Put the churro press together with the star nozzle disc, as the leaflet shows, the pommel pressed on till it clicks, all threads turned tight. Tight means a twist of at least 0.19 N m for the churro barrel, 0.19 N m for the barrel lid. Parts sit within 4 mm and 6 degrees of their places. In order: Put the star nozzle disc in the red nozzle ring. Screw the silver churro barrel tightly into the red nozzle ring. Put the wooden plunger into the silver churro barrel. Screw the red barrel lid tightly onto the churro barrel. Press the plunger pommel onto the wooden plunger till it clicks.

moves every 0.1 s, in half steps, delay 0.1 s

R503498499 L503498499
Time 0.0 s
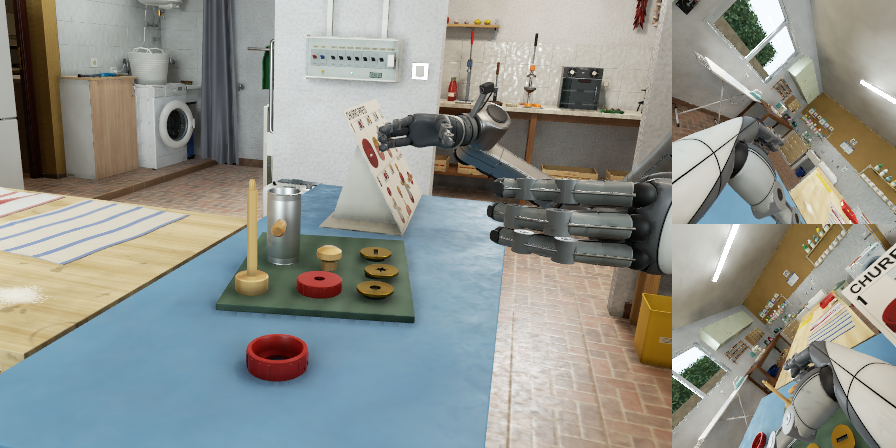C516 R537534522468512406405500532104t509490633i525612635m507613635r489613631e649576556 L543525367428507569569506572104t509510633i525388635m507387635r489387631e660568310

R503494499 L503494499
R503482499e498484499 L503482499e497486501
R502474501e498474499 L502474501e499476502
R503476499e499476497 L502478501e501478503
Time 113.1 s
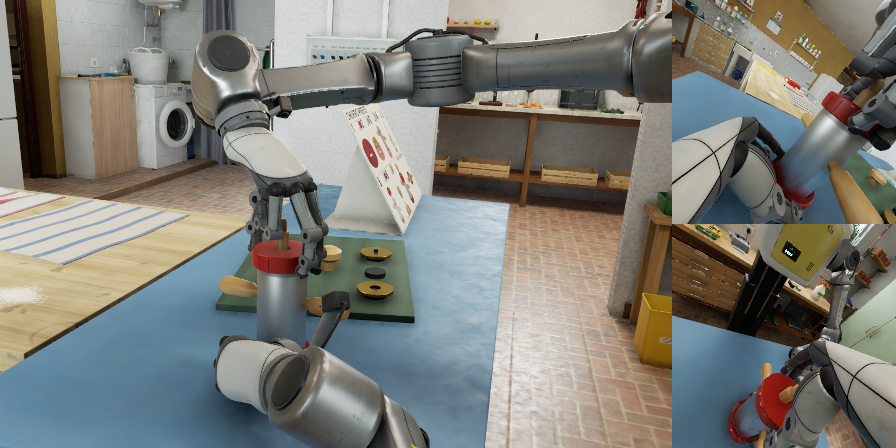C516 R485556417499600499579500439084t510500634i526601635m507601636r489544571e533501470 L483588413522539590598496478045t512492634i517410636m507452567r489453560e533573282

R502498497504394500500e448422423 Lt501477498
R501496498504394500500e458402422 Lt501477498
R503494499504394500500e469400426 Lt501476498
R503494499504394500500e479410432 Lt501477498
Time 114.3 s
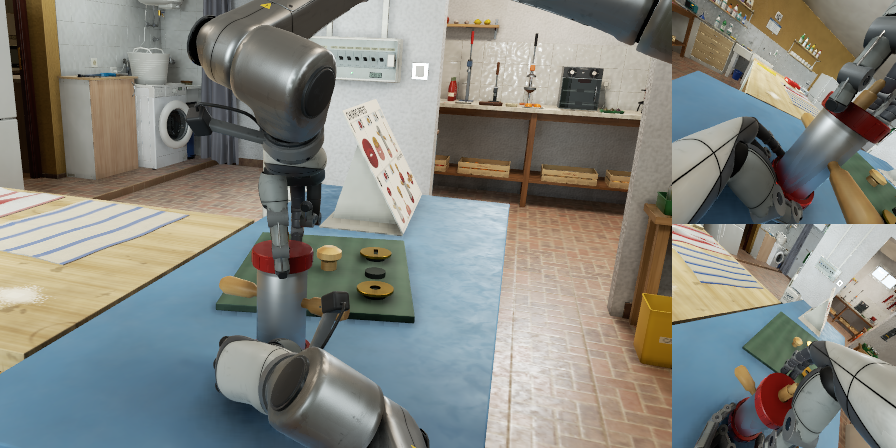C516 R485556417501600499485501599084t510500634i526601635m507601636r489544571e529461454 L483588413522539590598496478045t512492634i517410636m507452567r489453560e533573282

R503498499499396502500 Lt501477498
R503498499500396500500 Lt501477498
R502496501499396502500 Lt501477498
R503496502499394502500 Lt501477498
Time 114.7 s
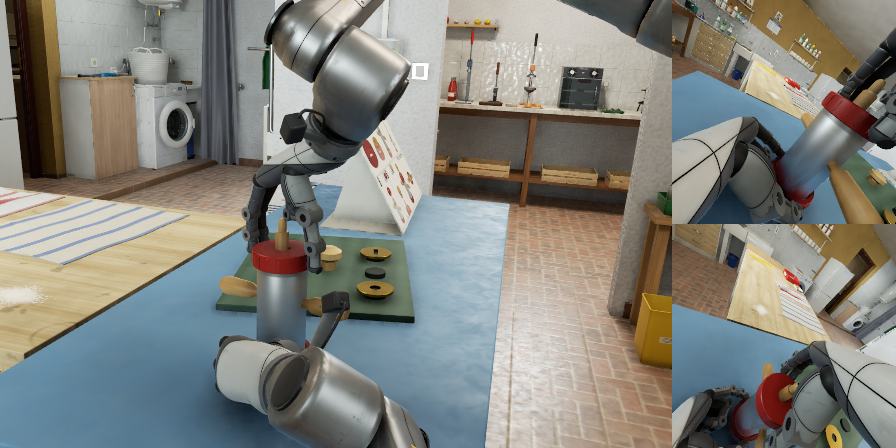C516 R485556416501600500420501559084t510500634i526601635m507601636r489544571e539456467 L483588413522539590598496478045t512492634i517410636m507452567r489453560e533573282

R504498500497394501500e563496571 Lt501477498
R504498500497398501500 Lt501477498
R503496499497430501500 Lt501477498
R500496500496472502500 Lt501477498
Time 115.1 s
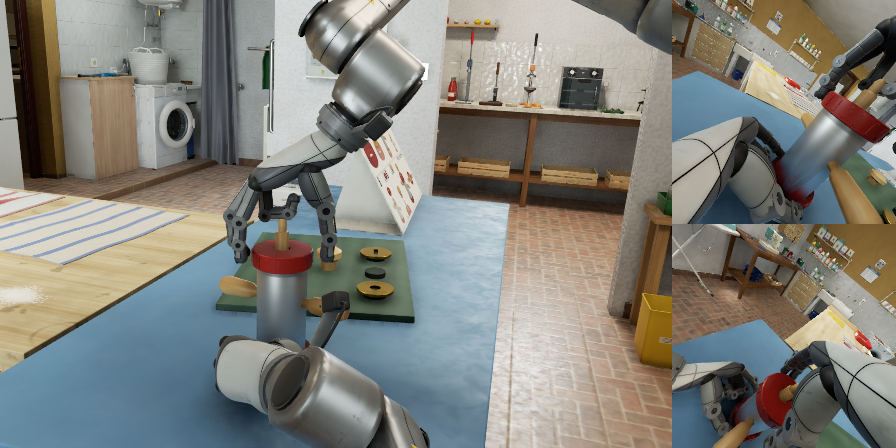C516 R485556417501600501401501488084t510500634i526601635m507601636r489544571e550455479 L483588413522539590598496478045t512492634i517410636m507452567r489453560e533572282

Lt501477498
Lt501477498
Lt501477498
Lt501477498
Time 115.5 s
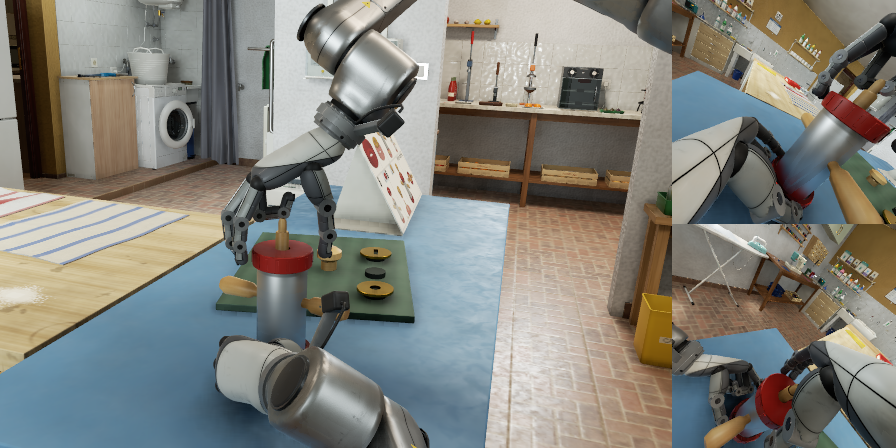C516 R485556417500600500402500483084t510500634i526601635m507601636r489544571e551455480 L483588413522539590598496478045t512492634i517410636m507452567r489453560e533572282

R503500499 Lt501477498
Lt501477498
Lt501477498
Lt501477498
Lt501477498
Lt501477498
Rt500503500i500497500m500498500 Lt501477498
Rt501505500i500495500m500495500 Lt501477498
Lt501477498
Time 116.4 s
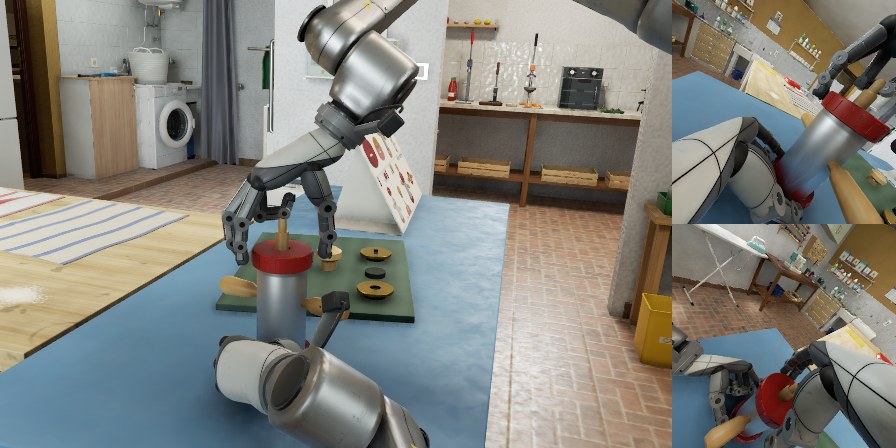C516 R485556417500600500402500483082t511502634i526599635m507600636r489544571e551455480 L483588413522539590598496478045t512492634i517410636m507452567r489453560e533572282

Rt501505500i500495500m500495500 Lt501477498
Rt501505500i500495500m500495500 Lt501477498
Rt501505500i500495500m500495500 Lt501477498
Rt501505500i499500500m500495500 Lt501477498
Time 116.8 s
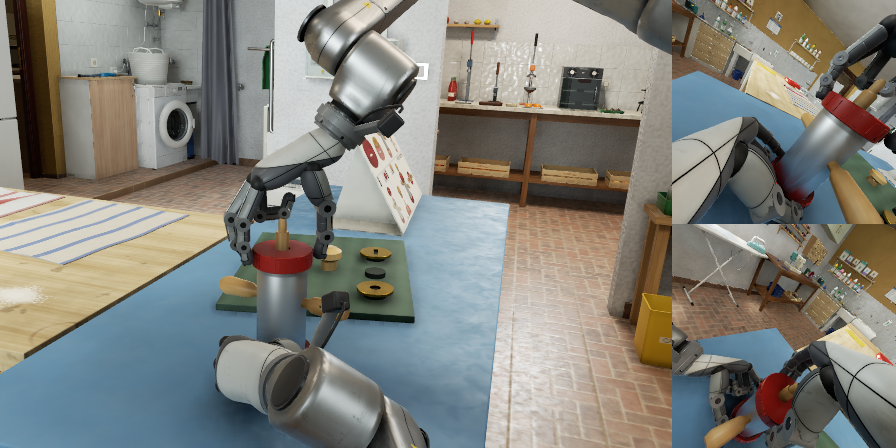C516 R485556417500600500402500483069t512509634i526593635m507593636r489544571e551455480 L483588413522539590598496478045t512492634i517410636m507452567r489453560e533572282

Rt501505500m500500499 Lt501477498
R505500499t500504500i500498500m500498499 Lt501476498
R505502499t501514499i500491500m500492499r500500498 Lt501477498
R503504499t501524497i499485499m500486498r500500497 Lt501477498
Rt501528496i499483499m500484498r500500497 Lt501477498
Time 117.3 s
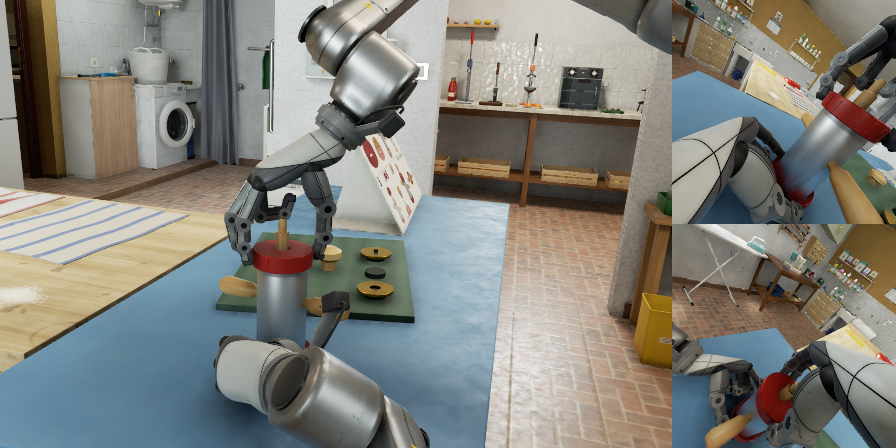C516 R485556417500600500401500483066t512511634i526594635m507593635r489544571e551455480 L483588413522539590598496478045t512492634i517410636m507452567r489453560e533572282

Rt502529495i499482498m500483497r500500497 Lt501477498
Rt501529495r500500497 Lt501477498
R504504498501516498500t501529495r500500497 Lt501477498
R504504498501556498500t501529495i498483499r500500497 Lt501477498
R504504498500590500500t501529495r500501497 Lt501477498
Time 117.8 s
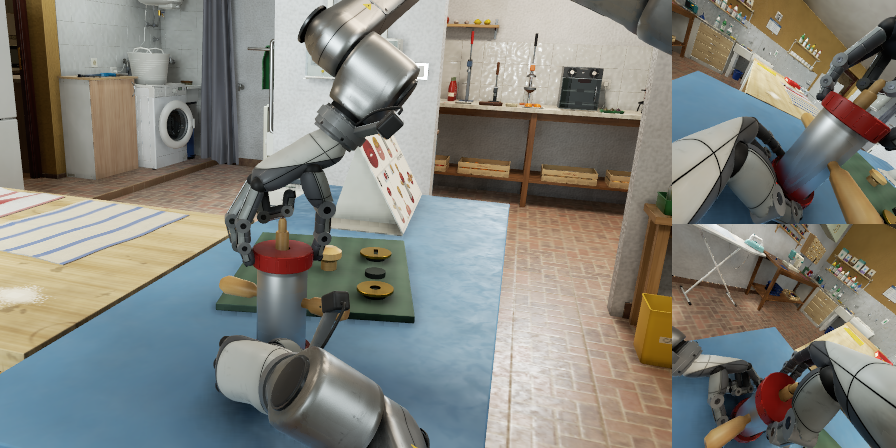C516 R485556417501600500400501493064t512512634i527592635m507592635r489544565e549456478 L483588413522539590598496478045t512492634i517410636m507452567r489453560e533572282

R502502497502604501500t501529495r500501497 Lt501477498
R502502497503606499500t501529495 Lt501477498
R501504498503608499500t501529495r500501498 Lt501477498
R503504499503608499500t501530495 Lt501477498
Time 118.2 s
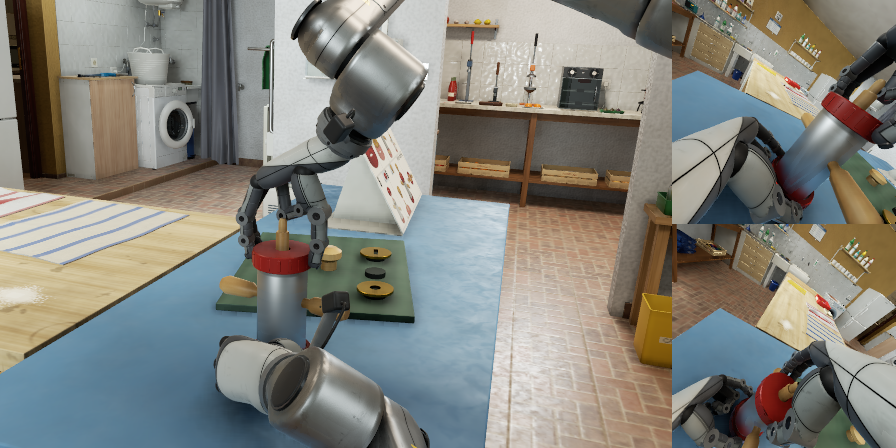C516 R485556417500600499423501564064t512512634i526592635m507591635r489545562e536460465 L483588413522539590598496478045t512492634i517410636m507452567r489453560e533572282

R503504499501606498500t502530495m499485498r500501499 Lt501477498
R503504499501606498500t502530495i498484499r500501499 Lt501477498
R503504499501606498500t502530495 Lt501477498
R503504499501606498500t502530495 Lt501477498
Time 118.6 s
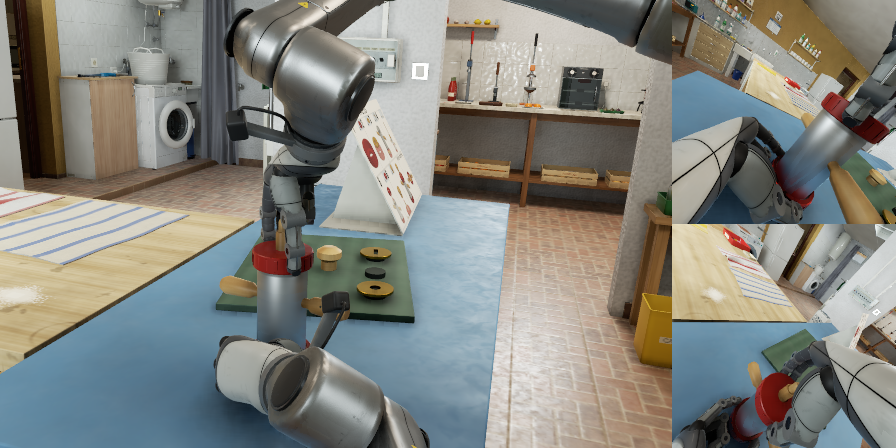C516 R485557417500600499491501600064t512511634i526591635m507591635r489546560e527468454 L483588413522539590598496478045t512492634i517410636m507452567r489453560e533572282

R504504500500606500500t502530495 Lt501477498
R504506500500606500500t501530495 Lt501477498
R503506502500606500500t501530495 Lt501476498
R503506502498606499500t501531495 Lt501476498
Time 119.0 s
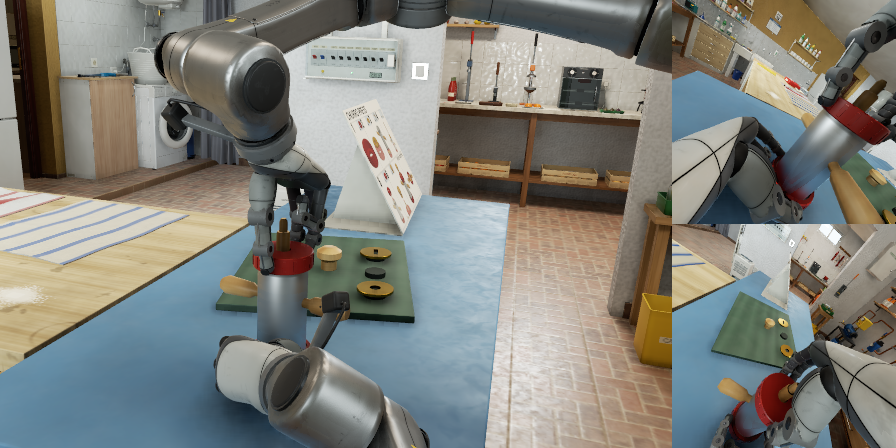C516 R485557416499600500565501576064t512511634i526591635m507591635r489546560e524478452 L483588413522539590598496478045t512492634i517410636m507452567r489453560e533572282

R503506502498606499500t501531495 Lt501476498
R503506502500606500500t501531495 Lt501476498
R503506502500606500500t501531495i499485499 Lt501476498
R503506502498606499500t501531495 Lt501476498
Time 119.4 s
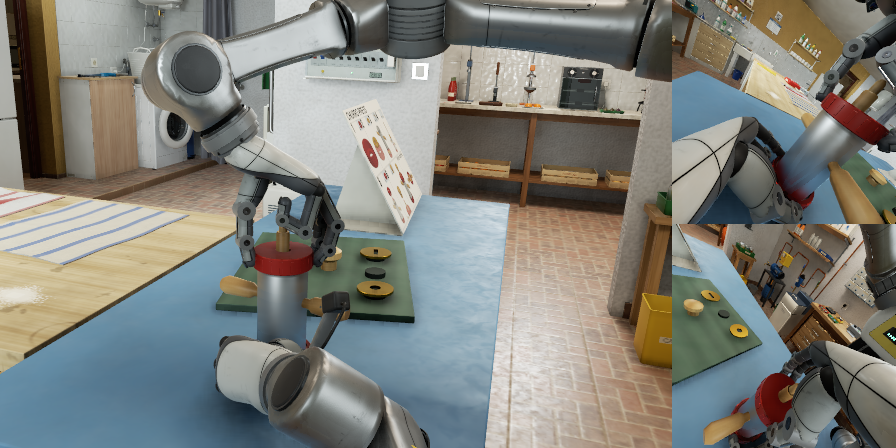C516 R485557417499600500598501518064t512511634i526591635m507590635r489546560e525485456 L483588413522539590598496478045t512492634i517410636m507452567r489453560e533572282

R503506502497606501500t501531495m500487498 Lt501476498
R505506503499606502500t501531495 Lt501476498
R505506503499606502500t501531495 Lt501476498
R503506502497608501500t501531495 Lt501476498
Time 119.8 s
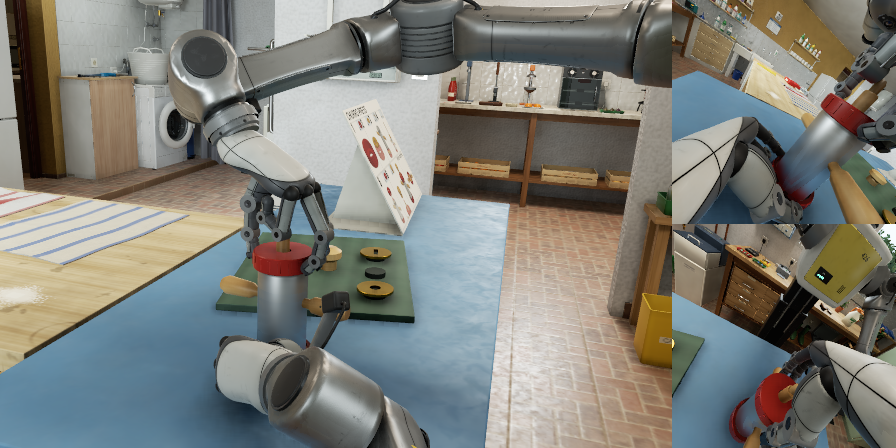C516 R485557417499600501582501443064t512511634i527591635m507590635r489546560e533490470 L483588413522539590598496478045t512492634i517410636m507452567r489453560e533572282

R503506502497608501500t501531495 Lt501476498
R505504503497606501500t501531495 Lt501476498
R506504501499606502500t501531495 Lt501477498
R504504500500606500500t501531495 Lt502476498
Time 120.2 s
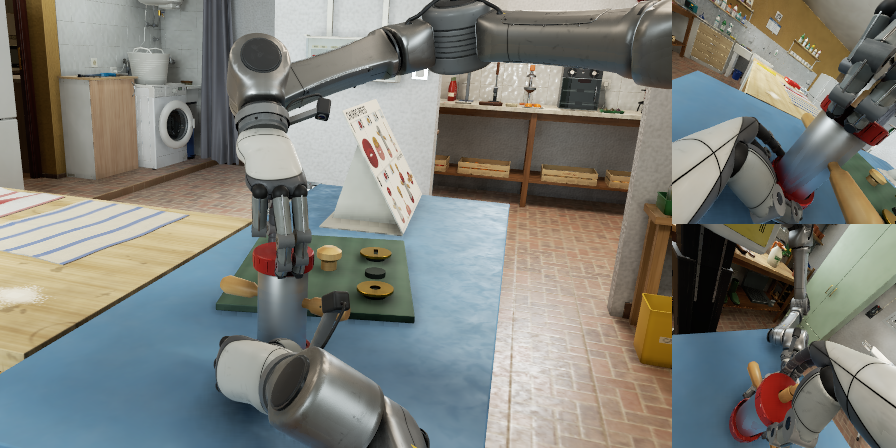C516 R485557417500600501517501401064t512511634i527591636m507591635r489546560e547489486 L483588413522539590597496478045t512492634i517410636m507452567r489453560e533572282

R504504500499608502500t501531495 Lt502477498
R505504499499590502500t501531495 Lt502476498
R505504499497548501500t501531495 Lt502477498
Rt501531495 Lt502476498
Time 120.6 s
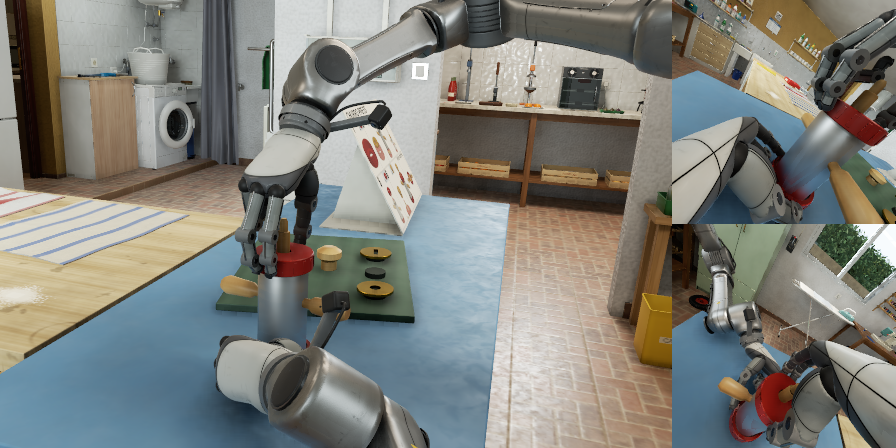C516 R485557417500600501442501419064t512511634i527591636m507591635r489546560e557475492 L483588413522539590597496478045t512492634i517410636m507452567r489453560e533572282

R504504500500502500500t501531495 Lt502476498
Rt501531495 Lt502477498
Rt501531495 Lt502476498
R501498498t501519498i499491500m500491499 Lt502476498
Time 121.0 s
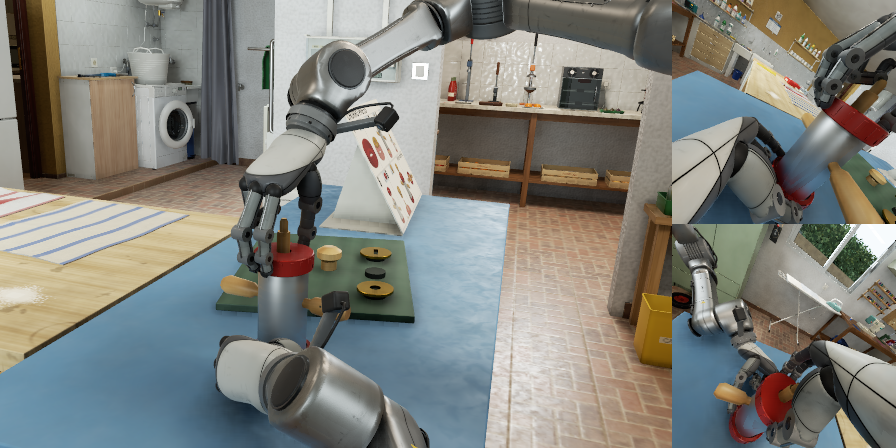C516 R485557417500600500440500420064t512511634i527591636m507591635r489546560e557475492 L483588413522539590597496478045t512492634i517410636m507452567r489453560e533572282

Rt500503500i500498500m500498500 Lt502476498
Rt500499500i500501500m500501500 Lt502476498
Lt502476498
Rt500499500i500501500m500501500 Lt502476498
Ri500501500 Lt502476498
